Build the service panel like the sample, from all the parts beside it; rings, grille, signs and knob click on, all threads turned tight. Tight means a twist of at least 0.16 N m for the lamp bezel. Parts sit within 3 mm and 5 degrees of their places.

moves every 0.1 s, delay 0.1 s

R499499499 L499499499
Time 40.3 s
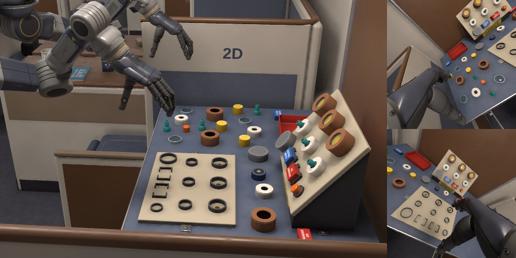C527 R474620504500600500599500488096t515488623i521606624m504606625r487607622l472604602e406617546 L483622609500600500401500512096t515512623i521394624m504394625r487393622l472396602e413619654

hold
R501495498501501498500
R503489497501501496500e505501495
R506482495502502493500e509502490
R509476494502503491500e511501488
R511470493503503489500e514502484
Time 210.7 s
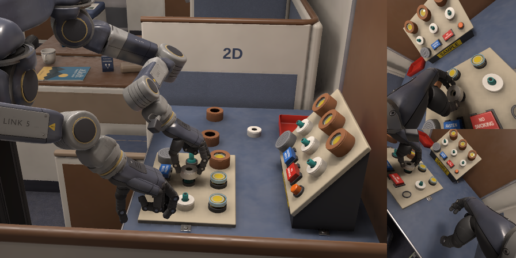C527 R478646434500600500596500527068t515505624i524588626m506588626r490540566l478539559e399564378 L499665506499600500401499490035t515479624i524428625m505429625r490457556l478458551e482619581

L499511501
L499512501t506455480
L499516501
L499519500
L499516501t505456482i497524493m501521492
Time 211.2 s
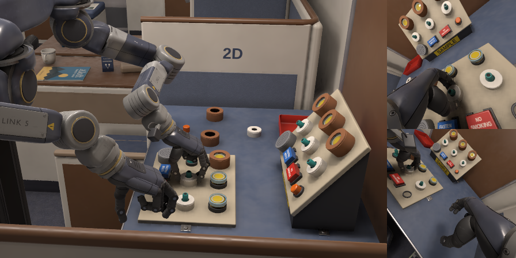C527 R478645434500600500596500527068t515505624i524588626m506588626r490540566l478539559e399564378 L499671506500600499401500490035t515479624i524428625m504430624r490457556l478458551e481620582

L499514502t506454480i497524493m501521492
L499511502
L499507501t506453480m500522492
L499504501
L499504501
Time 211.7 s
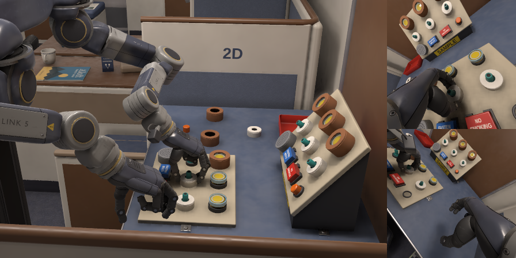C527 R478646434500600500596500527068t515505624i524588626m506588626r490540566l478539559e399564378 L499671506500600500401500490035t515480624i525429625m506430624r490457556l478458551e480621582

hold
L498504501t505455481i496522493m499521492
Lt505456482m499520492
Lt505458484i496521494m499520493
L499501501m499519493e502496500
L499498501
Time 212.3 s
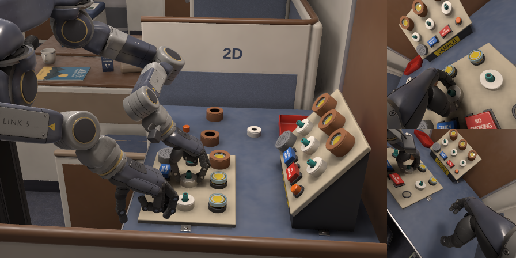C527 R478646434500600500596500528068t515505624i524588626m506588626r490540566l478539559e399564378 L499670506500600500401500490035t514480624i524429625m506430624r490457556l478458551e481621581

L499498501
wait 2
L499499502t502478495i499511498m500510497
L499500502t500501500i500501500m500501500
Lt500501500i500499500m500499500
Lt500502500i500497500m500497500
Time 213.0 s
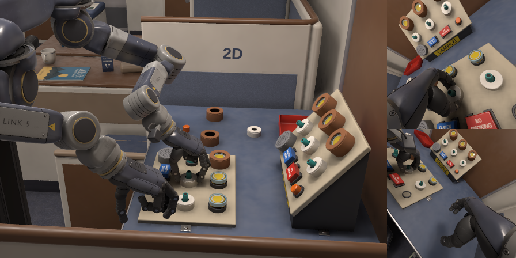C527 R478645434500600500596500527068t515505624i524588626m506588626r490540566l478539559e399564378 L499670506500600500401500490037t515481624i525429625m505430625r490457556l478458551e481620581

Lt500502500i500496500m500496500
L499498501t500507499i499492500m500492500r500501502l500501501
L499487503t500512500i499486500m500486501r500503503l501502505
L501476509t500509500i499490500m501489501r500502506l500501503
L504475524500501500500m501493500r500501504l501502506
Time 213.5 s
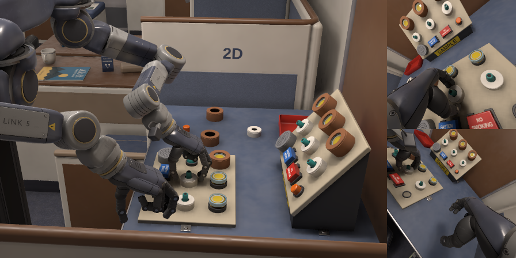C527 R478646434500600500596500528068t515505624i524588626m506588626r490540566l478539559e399564378 L499668507499600500401499490054t515489624i524419626m505421625r490459558l478459552e481619582

L507481539t501500500e486483541
L508489549500502500500r500500502e475481551
L509495552500503500500t500499500r500500502l500500502e465481553
L510498552500503500500r500500502e458481550
L509500552500503500500r500500502e453480545
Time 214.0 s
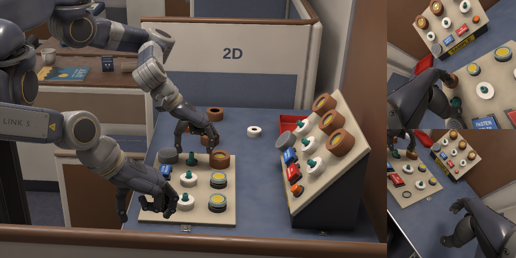C527 R478645435500600500596500528068t515505624i524588626m506588626r490540566l478539559e399564378 L503660527499600500400499493064t515493624i524414626m506414625r490460563l479461558e471611604

L509500552500503500500r500500502e451478539
L510500552500503500500r500500502e451478532
L510499552500503500500e453477525
L509499552500503500500e455478519
L510500552e461477514
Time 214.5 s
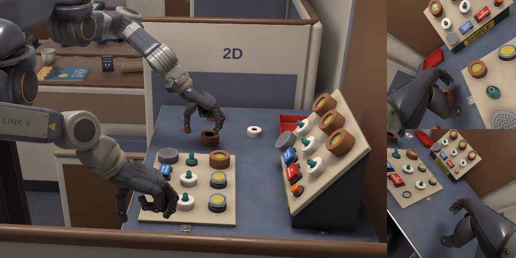C527 R478646435500600500596500527068t515505624i524588626m506588626r490540566l478539559e399564378 L509660555499600500400499499064t515493624i524414626m506414625r490460566l478461559e444599624

L510500551500503499500e466475510
L510499551500503499500e474473506
L509499551500503500500e479475504
L509500551500503500500e485478501
L510500551500503500500
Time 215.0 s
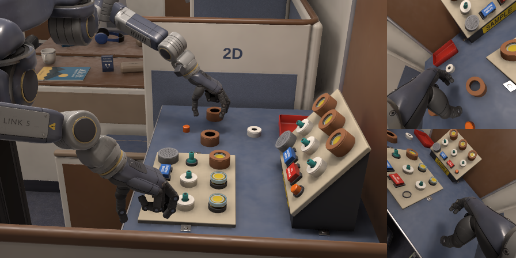C527 R478646435500600500596500527068t515505624i524588626m506588626r490540566l478539559e399564378 L514660584499600500400499504064t515493624i524414626m506414625r490460566l478461559e427585629

L509500548
L508502544501501500500
L506505533
L503507520
L500507509e501505500
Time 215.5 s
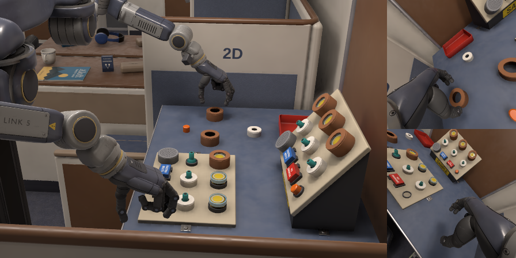C527 R478645435500600500596500528068t515505624i524588626m506588626r490540566l478539559e399564378 L520661608499600500400499507064t515493624i524414626m506414625r490460566l478461559e424581629

L499507502e502502500
hold
hold
hold
hold
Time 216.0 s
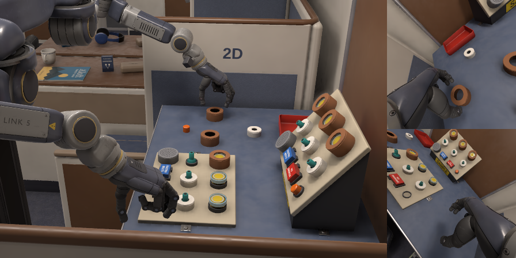C527 R478645435500600500596500527068t515505624i524588626m506588626r490540566l478539559e399564378 L520664611499600501400499507064t515493624i524414626m506414625r490460566l478461559e424583629

hold
hold
L499499498
hold
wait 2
L499505499t500504500i500496500m500496500
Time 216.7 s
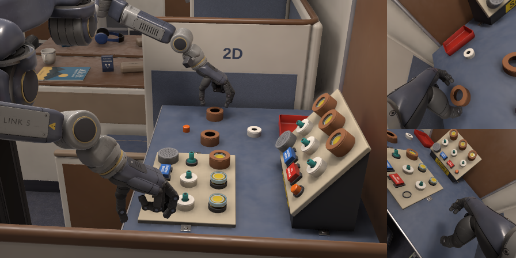C527 R478645435500600500596500527068t515505624i524588626m506588626r490540566l478539559e399564378 L520664610499600501400499507064t515493624i524414626m506414625r490460566l478461559e424582629

L500510499
L500513499
L499514500
L498512500
L499508500
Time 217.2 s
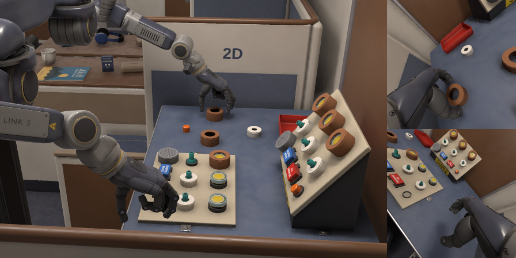C527 R478645435500600500596500527068t515505624i524588626m506588626r490540566l478539559e399564378 L520670610499600501400499507071t515496624i524410626m506410625r490460566l478461559e425586629

hold
hold
hold
L499501500t500491500i500507500m500508500
Lt500488500i500511500m500512500
Li500511500
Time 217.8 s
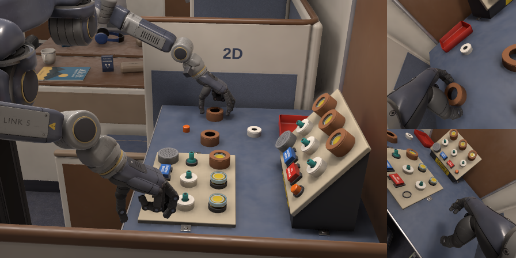C527 R478645435500600500596500527068t515505624i524588626m506588626r490540566l478539559e399564378 L520672610499600501400499507069t515495624i524411626m506411625r490460566l478461559e425588629

L499500499t500495500i500501500m500502500
Lt501489499i500503499m500503499r500500498l501500498
Lt501481497i499506499m500507498r500500497
Lt502481497i499509499m500509498l501500497
L499498500t501480497i499512499m500511498r500500497
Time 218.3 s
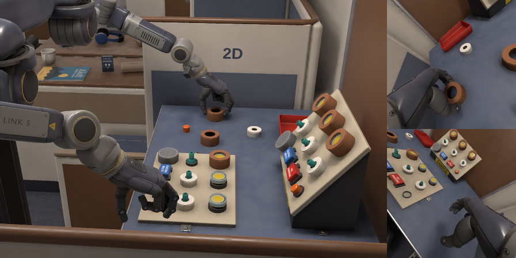C527 R478645435500600500596500527068t515505624i524588626m506588626r490540566l478539559e399564378 L520672610499600501400499507051t515485624i524419625m506419625r490460564l479461558e426588629

L499489499m500512498r500500497l501500498e498491501
L499479496l501500498e498485500
L499471486500498500500m500510498r500500497l500500498e501478500
L499469473500497499500
L498478459500495500500i499509499r500499497l500500498
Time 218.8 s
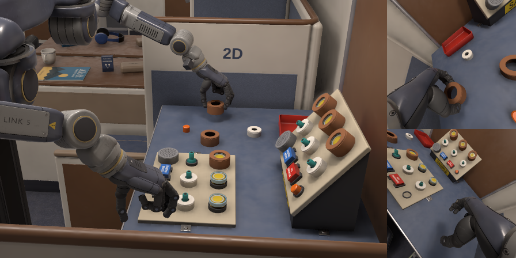C527 R478645435500600500596500528068t515505624i524588626m506588626r490540566l478539559e399564378 L520663606499600501400499505050t515485624i524420625m506421625r490460560l479461554e425582629

L498488450500492500500
L499495446500490500500t501481497m500509498r500499498l500499498
L499498446499490500500t501482497r500499498e532521494
L499499446499489500500e538520492
L498499446500489500500r500499499l500499499e544523487
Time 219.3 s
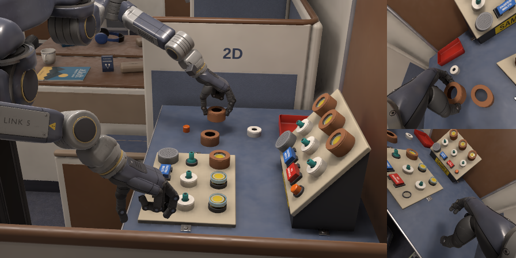C527 R478645435500600500596500528068t515505624i524588626m506588626r490540566l478539559e399564378 L520658578499600500401499490050t515485624i524420625m506421625r490459557l478460552e435585628

L498499445500489500500e550522481
L498499446500489500500e554520473
L498500446500489500500r499498499l500499500e556516466
L498500446500489500500e555516458
L498499446500489500500e551516452
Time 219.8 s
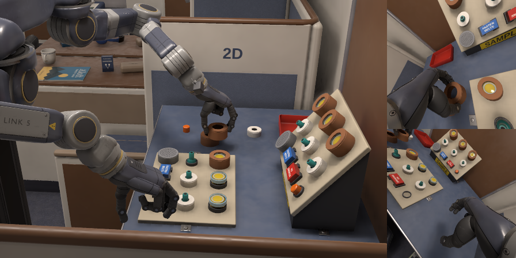C527 R478646435500600500596500527068t515505624i524588626m506588626r490540566l478539559e399564378 L519658548499600500405499469050t515485624i524420625m506421625r490457556l478458551e463596616

L498499446500489500500e546515446
L498500446500490500500e539514444
L498500447500491500500e532511444
L498499449500493500500e526506443
L497499452500495500500e519504448
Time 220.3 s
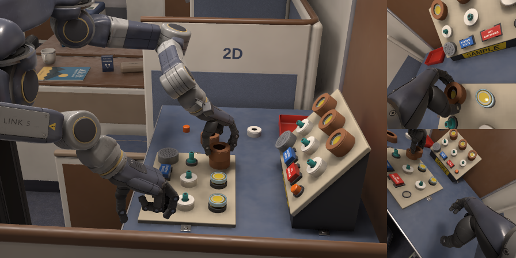C527 R478646434500600500596500527068t515505624i524588626m506588626r490540566l478539559e399564378 L519658519499600500412499452050t515485624i524420625m506421625r490457556l478458551e486604587

L498499463e511504462
L498500476m500506499e506502475
L499503489t502484497i499508499m500505499e502502488
L499505497t502485498m500504499e500502497
L499504501t501486498i499507499
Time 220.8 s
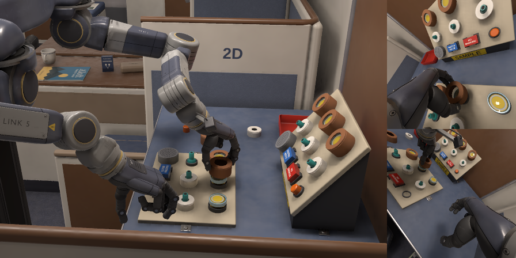C527 R478645434500600500596500527068t515505624i524588626m506588626r490540566l478539559e399564378 L518659504499600501414500449049t515485624i524419625m506422625r490457556l478458551e492605568

Lt501487498
Li499508499
hold
Lt501485498i499509499m500505499
Lt501484498m500506499
hold
L499499502
Lt501485498
hold
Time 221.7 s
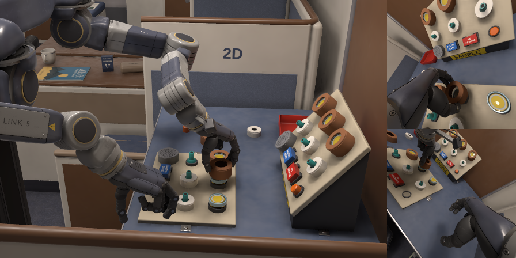C527 R478646434500600500596500527068t515505624i524588626m506588626r490540566l478539559e399564378 L518660504499600500414499449049t515484624i524419625m506422625r490457556l478458551e492606568

Lt501486498m500505499
hold
L498500503t501487498
L497501505
L497502504
L498503503
L498506502
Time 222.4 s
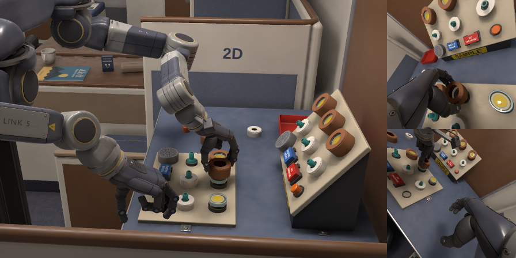C527 R478646434500600500596500527068t515505624i524588626m506588626r490540566l478539559e399564378 L518660505499600500414500449049t515485624i524419625m506422625r490457556l478458551e491606569

L499511501t502486498
L499514500
L499513500
L499509501499508500500e499498506
L499503501499523500500
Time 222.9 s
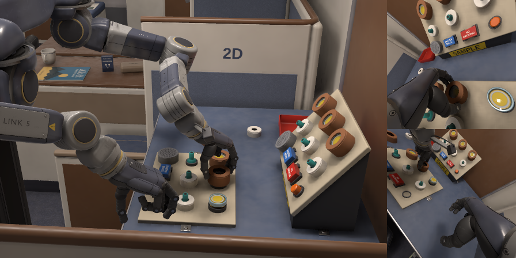C527 R478646434500600500596500527068t515505624i524588626m506588626r490540566l478539559e399564378 L517666505499600501414499449049t515485624i524419625m506422625r490457556l478458551e490609569

L499500501500536500500
L499501501500545500500e491481541
L498500500500550500500t501485498
L497500500500551500500t501484498i499510500e487473539
L497500500499539500500m500507499
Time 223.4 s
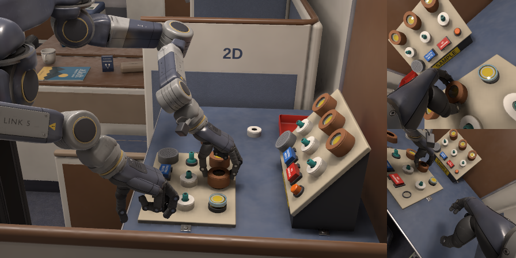C527 R478646435500600500596500528068t515505624i524588626m506588626r490540566l478539559e399564378 L518667506500600501401500515049t516484624i524418625m506421625r490457556l478458551e487601587

L497500500499519501500i499512499m500508499
L496500499499505501500i499514498m500509498
L496500499
Lt501486498i499513499
Lt501493499i499506500m500504499
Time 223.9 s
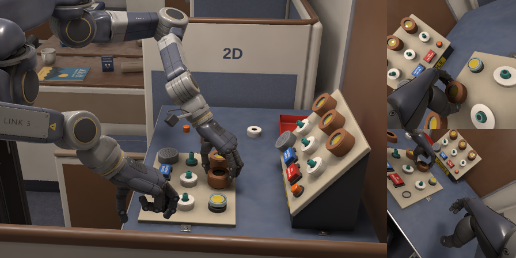C527 R478646434500600500596500527068t515505624i524588626m506588626r490540566l478539559e399564378 L518667506501600500413500549049t515483624i524418625m506421625r490457556l478458551e484595594

L496500500500500501500t501500500i500499500m500500501
L496499500t500501500i500499500m500498500
Lt500503500i500498500m500498500
L500499498500495501500t500504500i500498500m500497499
L505497495500488500500t500509500i500495500m501495500r500501502l500501501
L516496501500483500500i500496500r501504504l501502505
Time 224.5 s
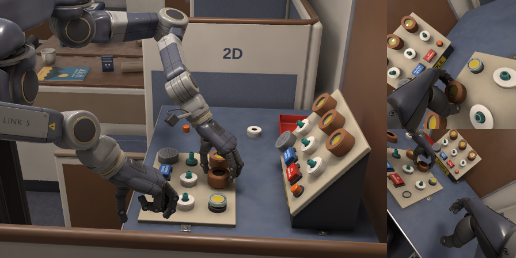C527 R478645435500600500596500527068t515505624i524588626m506588626r490540566l478539559e399564378 L518667505500600501411499545056t515486624i523413625m505416625r490457556l478458551e484595594

L529498515500481500500t501506500i500499500m501498500r500501505l500501503e502501497
L536499515500481500500i500503500r500501503l501502505e505499491
L538499500500481500500t501494500r500499505l501501504e511503478
L525499480499485500500t504492501e515506466
L505499466500491499500t507493501e515504462
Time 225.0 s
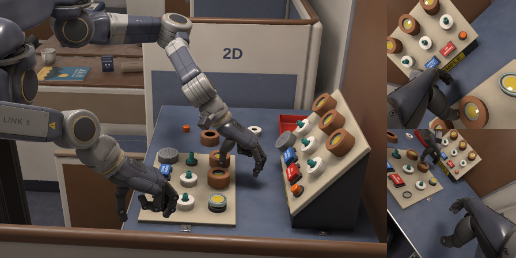C527 R478645435500600500596500528068t515505624i524588626m506588626r490540566l478539559e399564378 L534666508499600501401499513068t508496623i523413625m506413625r490459563l479461558e487597587

L482500466t511497501r500500502l500500501
L463501480t511506501l500500501
L460501503t506512500r500501501
L470501527500499500500t499515500r500501501e491501525
L491501538t495511500e489495531
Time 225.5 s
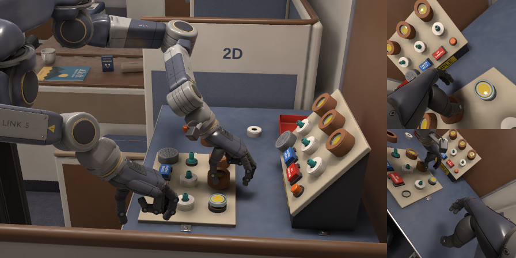C527 R478646434500600501596500527068t515505624i524588626m506588626r490540566l478539559e399564378 L523666499500600500400500508061t524489624i523413625m507413625r490459565l479461559e491600578

L514501537t493506500e489493528
L530501521t492499500e495494513
L538500500t493493500e504497493
L529500478t498491500e511500476
L510499463t502492501e514501466
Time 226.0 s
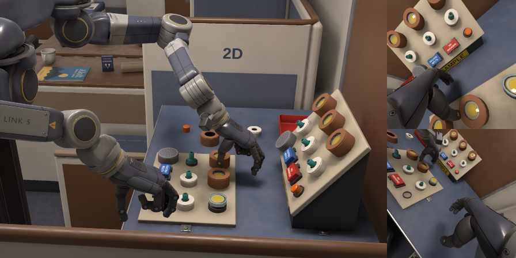C527 R478645435500600500596500528068t515505624i524588626m506588626r490540566l478539559e399564378 L534667509499600501400499507071t509499623i523413625m507413625r490460566l479461559e487598587

L487499463t509494501
L466500475t513502501
L459502497t510511501
L465503521t503517501e492503521
L478501529t496515500e491499525
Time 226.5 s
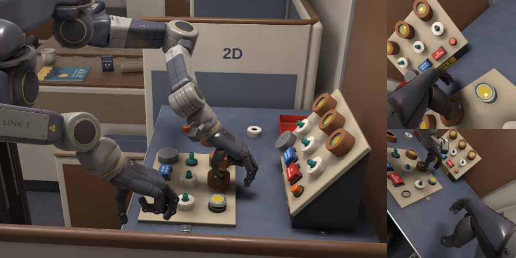C527 R478646434500600501596500527068t515505624i524588626m506588626r490540566l478539559e399564378 L524667498500600500400500508058t524486624i523413625m507413625r490460566l479461559e491600577

L489500520t493509500e495497514
L496500507t493504500
L498500500t496498500
Lt497495500
Lt499495500
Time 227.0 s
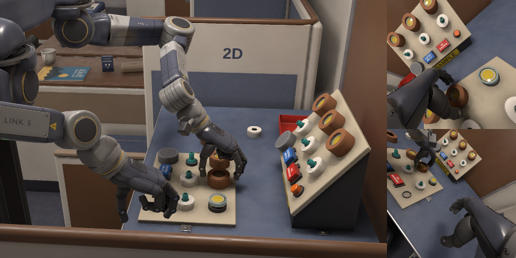C527 R478646435500600500596500528068t515505624i524588626m506588626r490540566l478539559e399564378 L520667505500600500400500507069t516497624i523413625m507413625r490460566l479461559e489599584

Lt500497500
L499500501
hold
hold
L499500500
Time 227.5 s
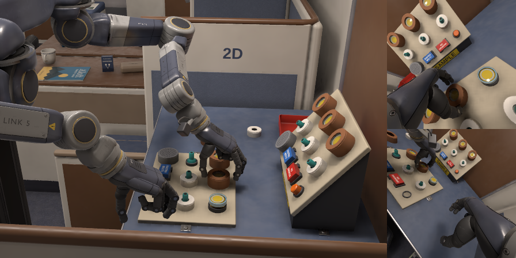C527 R478646434500600500596500528068t515505624i524588626m506588626r490540566l478539559e399564378 L519667504500600501400499507065t515494624i523413625m507413625r490460566l479461559e489599584

hold
hold
hold
L501499504500492500500
L503499508500485500500
L509500519500482500500
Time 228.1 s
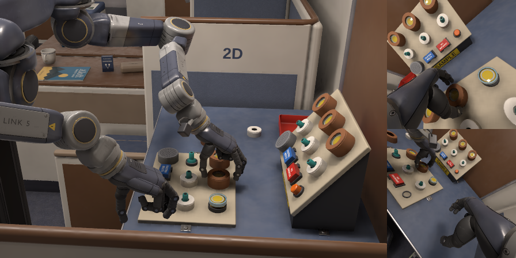C527 R478646434500600500596500527068t515505624i524588626m506588626r490540566l478539559e399564378 L520667505499600501400499502065t515494624i523413625m507413625r490460566l479461559e489600583

L517500528500482500500e496502508
L525500525500481500500t499495500e499500503
L530500513500481499500t501492501e504502490
L528500496500481499500t504492501e509503475
L519500482500481500500t505494501e511505463
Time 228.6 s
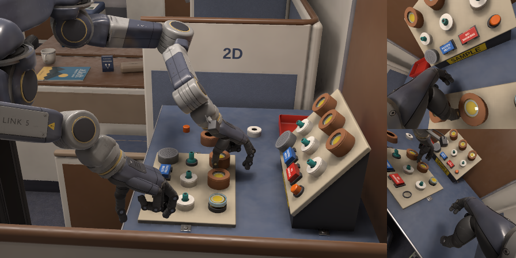C527 R478645435500600500596500527068t515505624i524588626m506588626r490540566l478539559e399564378 L529667515499600500405499469067t511496624i523413625m507413625r490460566l479461559e489602582

L502499473500482500500t507498500e510506459
L486499473500482499500t506502500e507507460
L472500482500481500500t504506500e503508470
L465500492500482500500t500509500
L474500496500488500500t496510500
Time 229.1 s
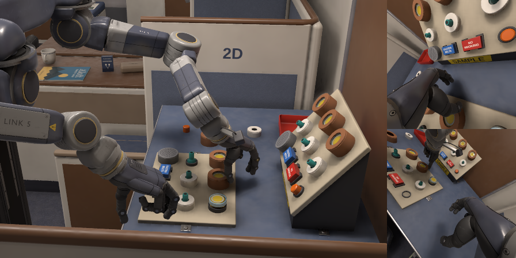C527 R478646434500600500596500527068t515505624i524588626m506588626r490540566l478539559e399564378 L530667504499600500422500438057t521485624i523413625m507413625r490460566l479461559e493605563

L485501497500493500500t492508500
L487500501t495504500
L484500505t497499500
L488502506
L496503504
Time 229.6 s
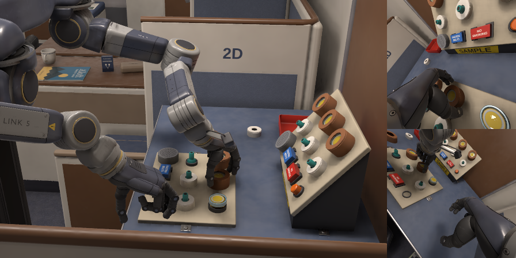C527 R478646434500600500596500528068t515505624i524588626m506588626r490540566l478539559e399564378 L519668504500600500430500428068t515496624i523413625m507413625r490460566l479461559e492608561

L500502502t500499500
hold
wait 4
L499499501
hold
L499499501
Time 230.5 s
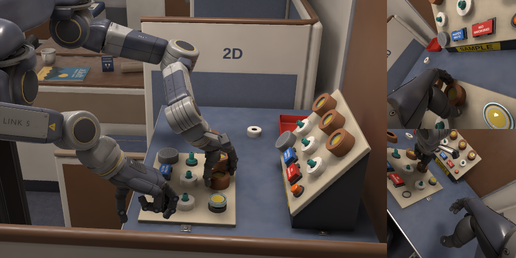C527 R478646434500600500596500527068t515505624i524588626m506588626r490540566l478539559e399564378 L518669504500600500430500428066t515494624i523413625m507413625r490460566l479461559e492609562

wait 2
Lt500492500i500505500m500505500
L499500501t500490500
Lt500495500i500505500m500505500
Lt500501500i500505500m500505500
Lt500502500i500505500m500505500
L499500502500503500500t501495500i500502500m500502500
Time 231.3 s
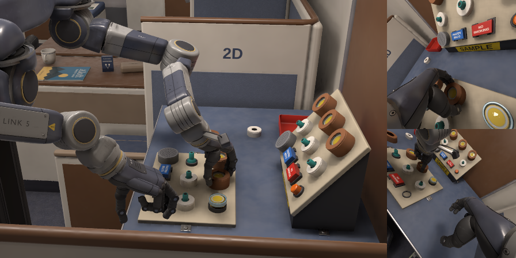C527 R478646434500600500596500527068t515505624i524588626m506588626r490540566l478539559e399564378 L518669504500600500430500428055t515489624i523419625m506419625r490460566l479461559e492609562

L499500501500516500500t501484498i500504499m500504499r500500497l500500498e501492512
L499500501500529500500t501475496i499508499m500507498l501500497
L499499501500536500500i499509499m500508498r500500497
L500499502500537500500t501475496i499512499m500512498r500500497l501499497e497484534
L500499502499537500500r500500497
